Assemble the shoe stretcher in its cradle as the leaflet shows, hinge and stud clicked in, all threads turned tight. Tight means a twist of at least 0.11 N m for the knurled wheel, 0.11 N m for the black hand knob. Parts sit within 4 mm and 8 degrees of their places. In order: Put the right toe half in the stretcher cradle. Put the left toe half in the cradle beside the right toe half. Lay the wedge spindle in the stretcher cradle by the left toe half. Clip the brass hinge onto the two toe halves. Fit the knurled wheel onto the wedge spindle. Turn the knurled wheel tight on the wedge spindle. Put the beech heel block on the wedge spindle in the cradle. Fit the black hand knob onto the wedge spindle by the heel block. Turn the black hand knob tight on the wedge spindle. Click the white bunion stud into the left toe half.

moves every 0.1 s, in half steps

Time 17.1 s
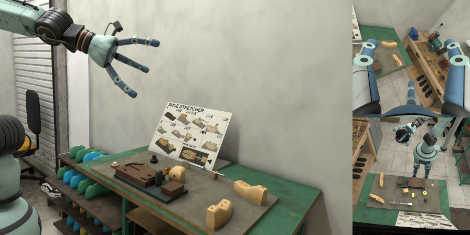C511 R477503427592538508509497400142t500418647i571541647m429541647e334471431

hold
B500499500
B501495501
B503491501
B504486502
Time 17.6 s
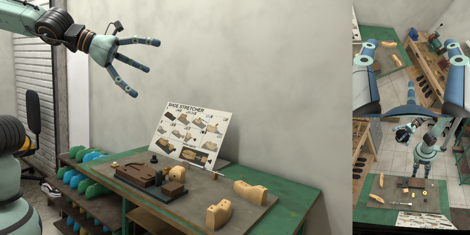C511 R479503426592538508510497401142t500418647i571541647m429541647e336471430

B505482502
B506478503
B507474503
B508471504
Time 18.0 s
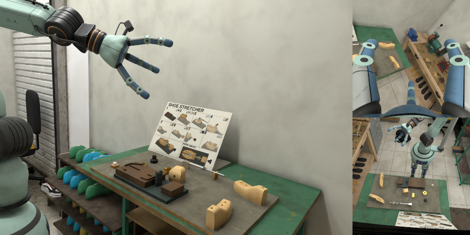C511 R487503423592538508510497401142t500418647i571541647m429541647e344471425

B509469504
B510466505
B510464505
B510464505
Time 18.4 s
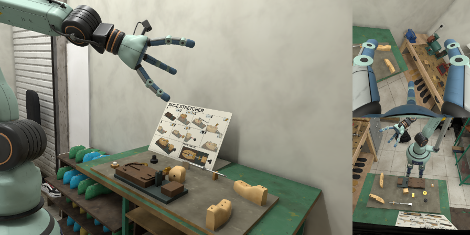C511 R501503417592538510512497401142t500418647i571541647m429541647e358471417

B510464505
B510463505
B510463504
B510465504
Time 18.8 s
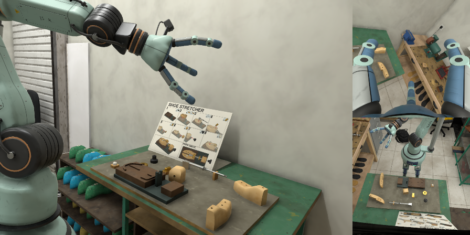C511 R516503410592538511513497401142t500418647i571541647m429541647e373471409

B510467504
B509469504
B508473504
B507476504
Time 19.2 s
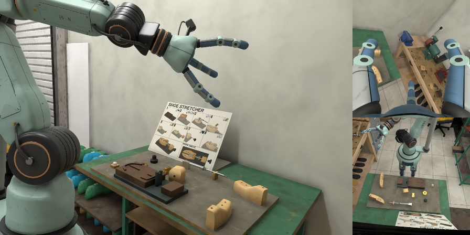C511 R529503405592538512515497401142t500418647i571541647m429541647e386471402

B505480503
B504483502
B504487501
B503492501
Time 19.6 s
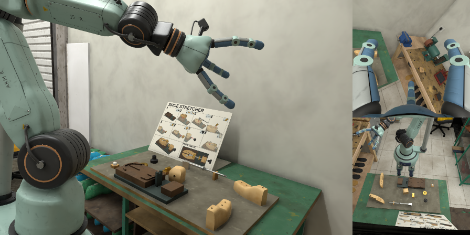C511 R536503402592538513515497401142t500418647i571541647m429541647e393471398

B501496501
hold
hold
hold
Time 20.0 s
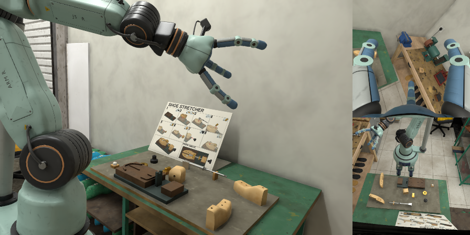C511 R537503402592538513515497401142t500418647i571541647m429541647e394471398

hold
hold
hold
R496508516498494504500t500503500i497498500m503498500
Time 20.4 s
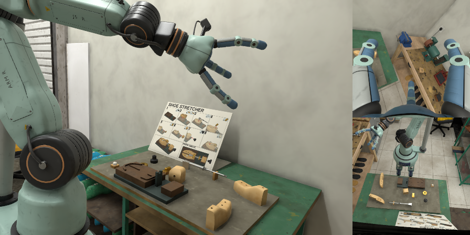C511 R537503402592538513515497401142t500418647i571541647m429541647e394471398

R492516538496486507500t500512500i490494500m510494500
R489524562496476512500i490494500m510494500
R486534578494468517500t500510499i491495499m509495499
R482542589492464521500t500507499i491495499m509495499
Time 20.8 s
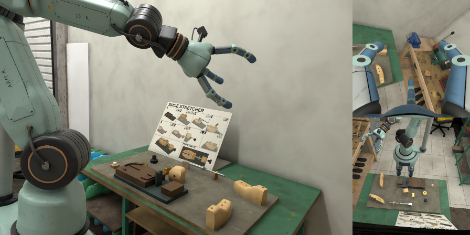C511 R535508415585546526531495405122t500430647i560534647m440534647e396469392

R478546598490460524500t500506500i490495500m510495500
R476550597488460528500t500505500i489494500m511494500
R474558597485460530500t500506500i489494500m511494500
R475564590480460530500t500507500i490494500m510494500
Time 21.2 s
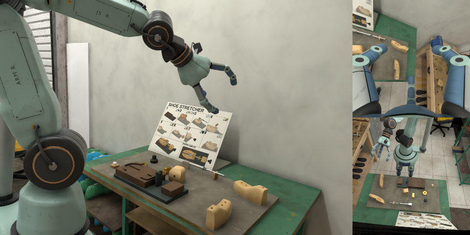C511 R529520436564564542558496419099t500438646i548528647m452528647e408465386

R475570586477458533500t500508500i490494500m510494500
R479582577470460537500t500509500i496497500m504497500
R488592564465464538500t500509500i496497500m504497500
R503602544460470540500t500509500i496498500m504498500
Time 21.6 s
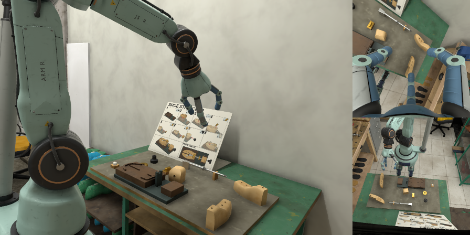C511 R524538452532586539579498439080t500448646i540523647m460523647e431460390

R515608523456478538500i499500500m501500500
R530608502455486536500t500507499i489494498m511494498
R542604483457492532500t500504500i499499500m501499500
R548596466460496527500t500508499i490494498m510494498
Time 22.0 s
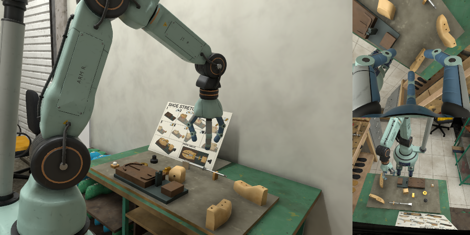C511 R529561453502599510586503449064t500457646i533519646m467519646e460465406

R550594454461500525500t500501501i503502501m497502501
R547588445462504521500
R545582442466504519500
R541576440470506516500
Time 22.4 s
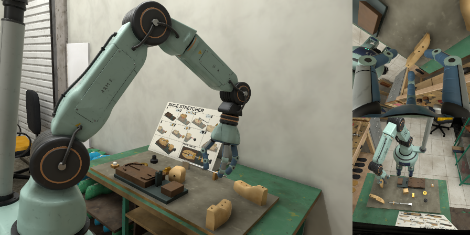C511 R538579442485598485585504447065t500458647i534520647m466520647e483478417

R537566445473506513500
R526550457479504510500
R517534470486504506500
R508516484492502503500
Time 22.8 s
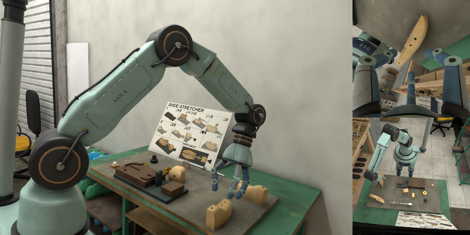C511 R545592430474591468582503443067t500458647i536521647m464521647e495489420

hold
hold
hold
hold
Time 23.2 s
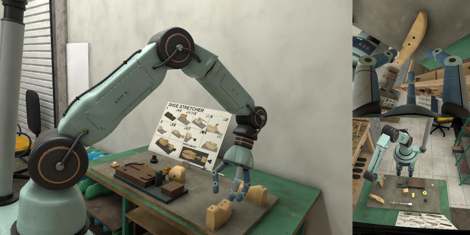C511 R545593429474591467582503443067t500458647i536521647m464521647e496489421

R492514494500498500500
R487526487499498497500
R488528487499498497500
R490528488
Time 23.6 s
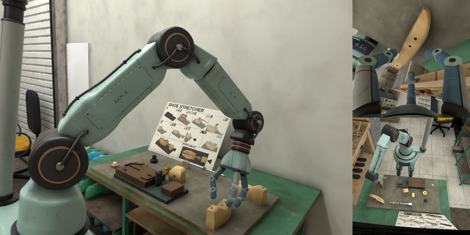C511 R543597427475591466583501444067t500458647i536521647m464521647e496489421

R492526489
R494524490
R493522492
R493520492
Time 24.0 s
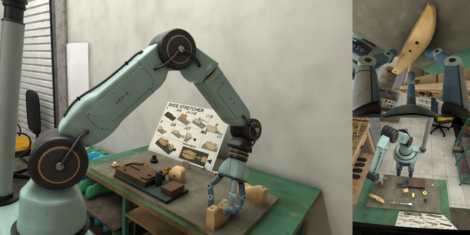C511 R542602425475591466583502444067t500458647i536521647m464521647e497490421

R496512496
hold
hold
Rt500506500i496497500m504497500
hold
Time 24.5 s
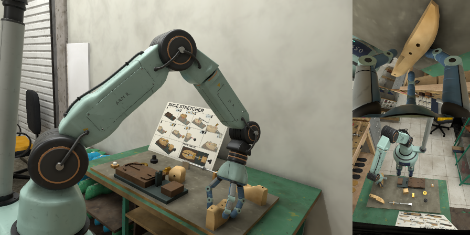C511 R541604424475591466583501444066t500459647i535521647m465520647e497490421

Rt500506500i496497500m504497500
Rt500506500i495497500m505497500
Rt500506500i495498500m505498500
Rt500506500i495498500m505498500
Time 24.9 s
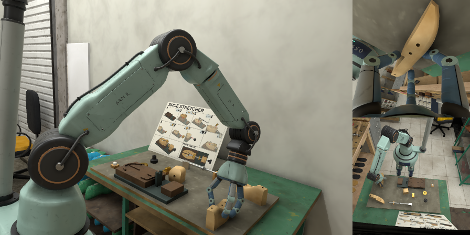C511 R541604424475591466583501444051t500467647i530517647m471517647e497490421

Rt500506500i495497500m505497500
Rt500506500i495497500m504497500
Rt500506500i500499500m504497500
Rt500500499m505497500
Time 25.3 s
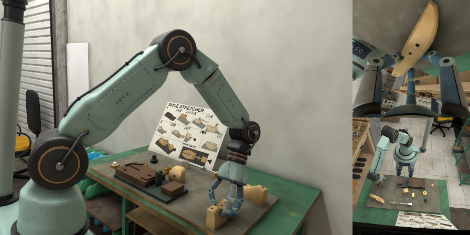C511 R541604424475591466583501444042t500472647i526516647m475514647e497490421

Rm505498500
Rt500502499i499498499m501500500
Rt500508498i494496498m503498498
Rt500511497i490494496m507495496
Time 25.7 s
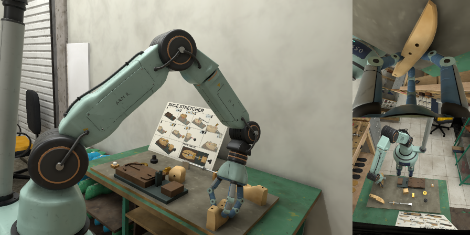C511 R541604424475591466583501444039t500473647i526516646m479513646e497490421

Rt500512497i488492496m511493495
hold
Rt500511496i493492497m507493496
Ri494492497m504493497
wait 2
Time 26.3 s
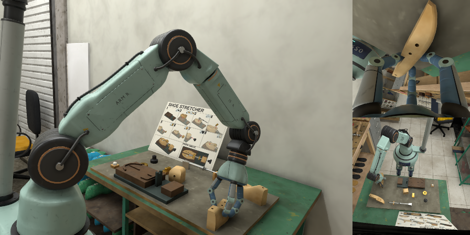C511 R541604424475591466583501444034t500474647i522516646m483513645e497490421

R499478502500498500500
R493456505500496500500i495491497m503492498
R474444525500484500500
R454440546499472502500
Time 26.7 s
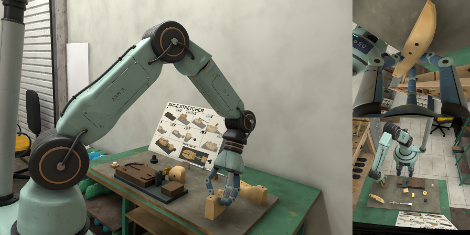C511 R538595428478591464587501451033t500474647i522515646m483513645e492486420

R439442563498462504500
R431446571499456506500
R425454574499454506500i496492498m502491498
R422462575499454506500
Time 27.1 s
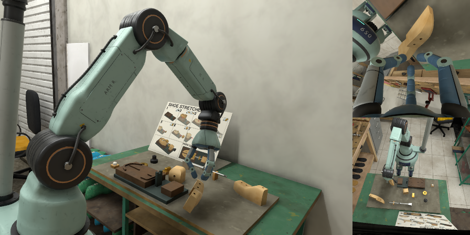C511 R523584443489590457598504483021t500483644i519509644m484506644e478478424

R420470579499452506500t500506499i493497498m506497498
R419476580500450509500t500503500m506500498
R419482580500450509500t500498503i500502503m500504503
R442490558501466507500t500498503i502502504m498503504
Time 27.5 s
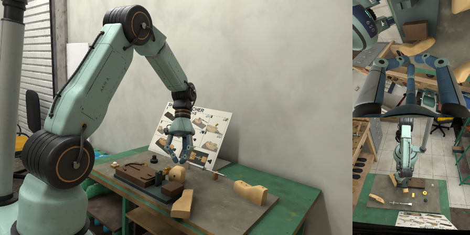C511 R508579459500589455598508516013t500486644i514508643m489506643e467475429

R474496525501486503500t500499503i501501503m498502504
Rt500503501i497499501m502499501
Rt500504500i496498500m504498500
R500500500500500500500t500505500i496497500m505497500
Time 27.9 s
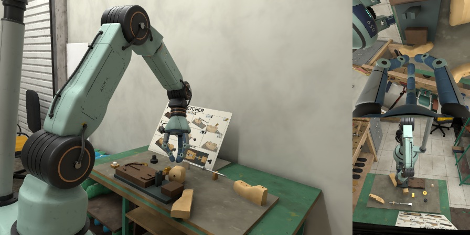C511 R505578462502589455597509522014t500486647i515509647m488507647e465475429

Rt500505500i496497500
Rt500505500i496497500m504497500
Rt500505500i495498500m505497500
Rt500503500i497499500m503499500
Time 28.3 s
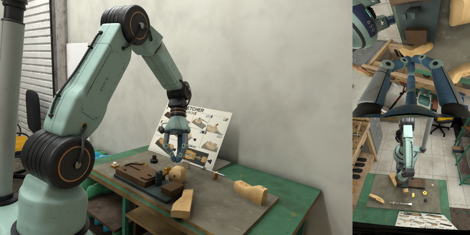C511 R504578462502589455597509522002t500492647i509505647m493504647e465475429

R502504496503502499500t500485500i510506500m488507500
R507510490504506500500t500476500i522512500m477513499
R513516482507510499500t500473500i524513500m475514500
R519524476511514496500t500481500m482510500
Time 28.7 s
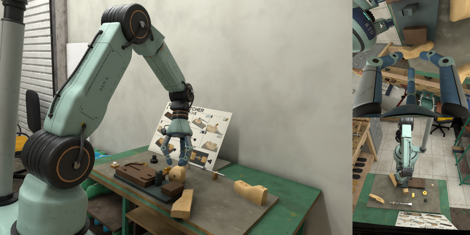C511 R506581459500591459598507517049t500468647i529516647m472516647e466474428

R525530468514518498500
R530536462517522497500
R531540460519524498500
R532540458519524498500
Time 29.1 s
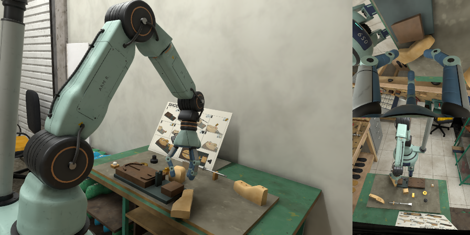C511 R512589452496595470600505503061t500461647i534519647m467519647e469474423

R529534461516522499500
R522528469513520500500
R517524475509516500500
R513518482507510499500
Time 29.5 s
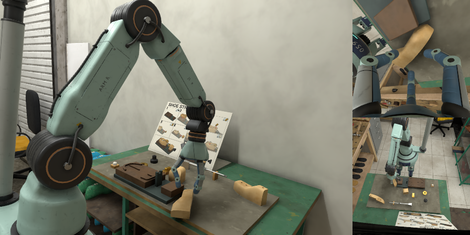C511 R517596445492598481599506487062t500461647i534519647m466519647e473474420

R509510491504506500500
hold
R501500498
hold
hold
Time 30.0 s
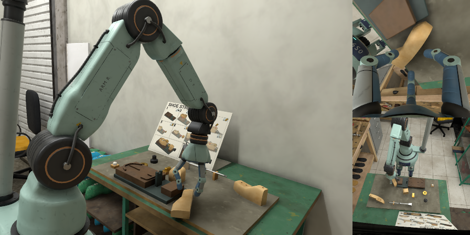C511 R518597444492598483599506486062t500461647i534519647m466519647e474474419

R498510499
R496526496
R494534495500498500500
R496532496
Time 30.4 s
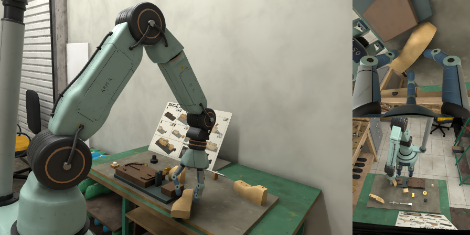C511 R517602443492598482599506486062t500461647i534519647m466519647e476476421

R497526496503500499500
R498524495
R499516497
hold
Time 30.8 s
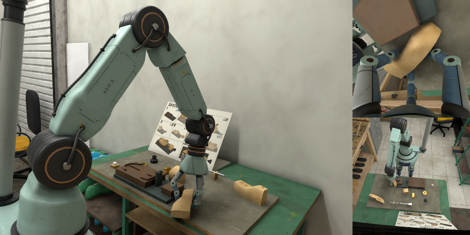C511 R517606443492598483599506486062t500461647i534519647m466519647e478477422

R500500500
Rt500506500i495498500m505497500
hold
Rt500506500i495497500m505497500
Rt500499500i495497500m505497500
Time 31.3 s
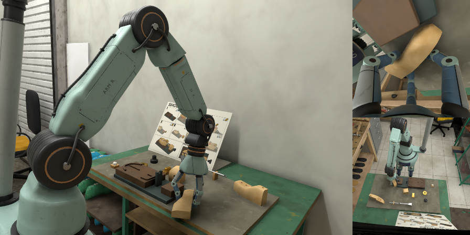C511 R517606443492598483599506486053t500466647i530518647m470517647e478477422

Ri495497500m502499500
Rt500498499i495497499m500500499
Ri495497499
Rt500502499i499499499m502499499
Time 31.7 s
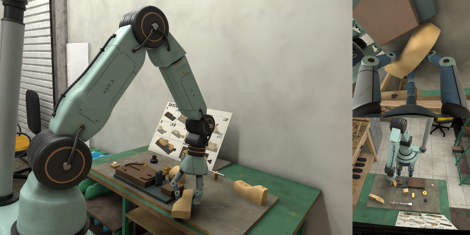C511 R517606443492598483599506486050t500464647i525515647m472516646e478477422

Rt500508499i493496498m509495498
Rt500513497i488492495m515491495
Rt500515496i484490493m516490494
Ri488491494m511491495
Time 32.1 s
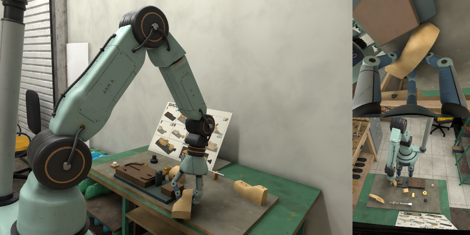C511 R517606443492598483599506486037t500466647i517513644m481514644e478477422

Rt500517495i492491496m507490496
Rt500517494i496491497m504490497
Ri497490498
Rt500515495m503489497
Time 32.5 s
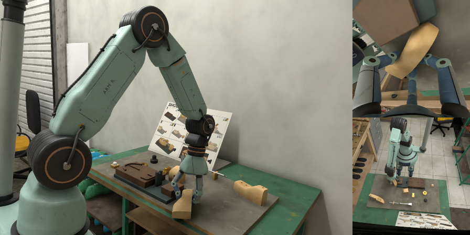C511 R517606443492598484599506486034t500467646i515513644m483514644e478477422

hold
R500496500i497489497m503488497
R500482500
R500466500t500516495i498489497m502488497
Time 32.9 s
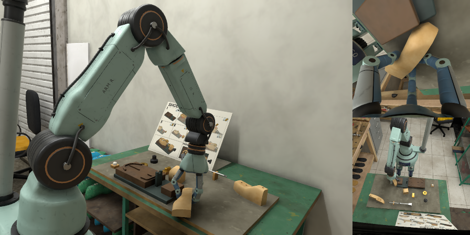C511 R517605443492598484599506486034t500466647i515512644m483513644e477476421

R503458499505500498500
R509456500513502497500i499489497m501488497
R518464500525504495500
R527474500536506491500i500489498m500488498
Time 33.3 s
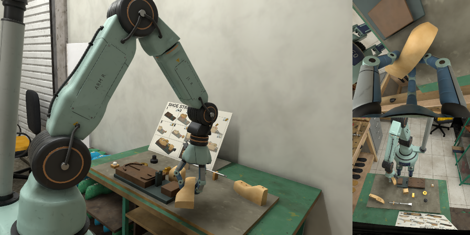C511 R520596443496600498599504485034t500466647i515511644m483513644e472471415

R530478499541506489500
R528482498541506489500
R530486499541506489500
R530488499540504491500
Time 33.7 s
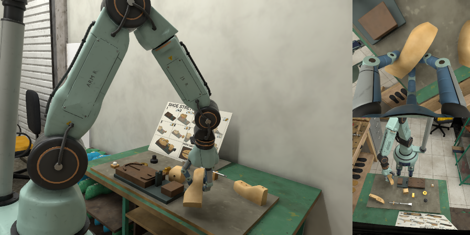C511 R526592444504596529598501481034t500466647i515511644m483512645e469468408

R530488499538504490500
R529490501541506489500
R529492501543506490500
R531496500542504492500
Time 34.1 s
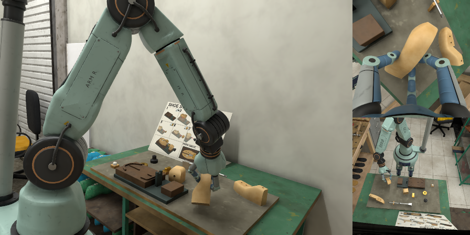C511 R532590445511584552597501478034t500466647i515511644m482512645e472469404

R530496502542504492500
R530498502543506490500
R530498502543506490500
R530500502542504492500
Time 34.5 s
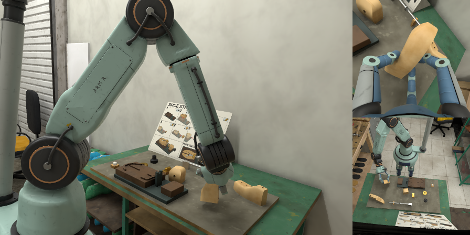C511 R540588446520560578597502474034t500466647i515511644m482512645e484474400

R530504502542502492500
R528506503542504492500t500518494i501489498m500488498
R528508503542504492500
R524512501538504492500
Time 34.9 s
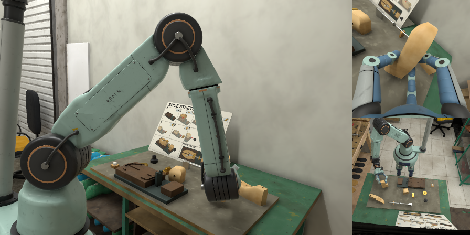C511 R546589447525532592596504473034t500466647i515511644m482512645e500486397

R515522501524502496500
R506528501512500499500
R500518500
hold
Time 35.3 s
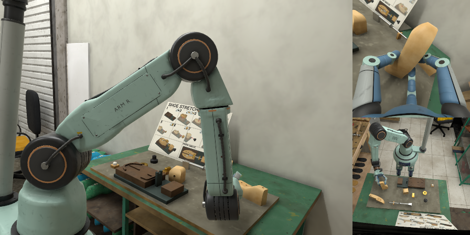C511 R548593447525524594596506473034t500466647i515511644m482512645e509495396

hold
hold
R502500501500502500500
hold
R503502499
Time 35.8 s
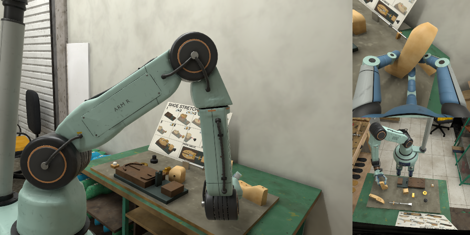C511 R548593447526524593596505472034t500466647i515511644m482512645e509495396

R501504498
R500504500
hold
hold
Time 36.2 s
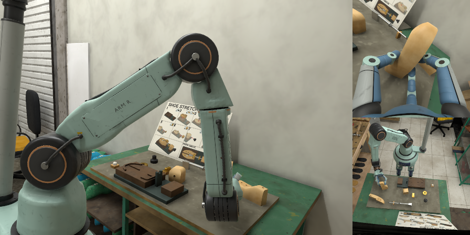C511 R548594447526524593596505472034t500465647i515511644m482512645e510496396

hold
Rt500509497i500496499m501496499
Rt500501500i499500500m501500500
Rt500498500i502501500m498501500
Rt500496500i504502500m496502500
Rt500490500i517508501m485507501
Rt500488499i522510501m480509500
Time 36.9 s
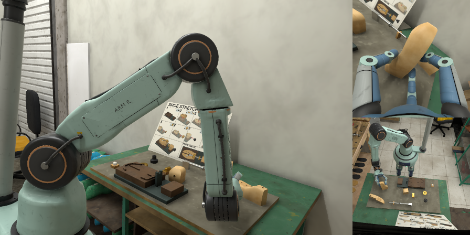C511 R548594447526524593596505472052t500458647i524516645m475517646e510496396

Rt500495500i516507502m485506501
Rt500502500i508503501m493503501
R497498492t500505500m498500501
R495496479
